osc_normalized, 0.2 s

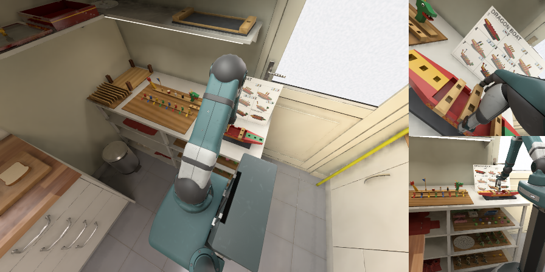R 88 -519 914, 2 -1 -100, -1 -100 1, 62, tips 15 -4 125, 15 101 125, 7 45 63. Base. Head -65 55. Camera -30 107 1671, 24 -52 -82, -91 -42 0

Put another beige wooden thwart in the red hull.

[0.002, -0.001, -0.017, 0.000, 0.000, 0.000, 0.01, 0.000, 0.000, 0.000, 0.000, 0.000, 0.000, 0.000, 0.000, 0.000, 0.000, 0.000, 0.000, 0.000, 0.000]
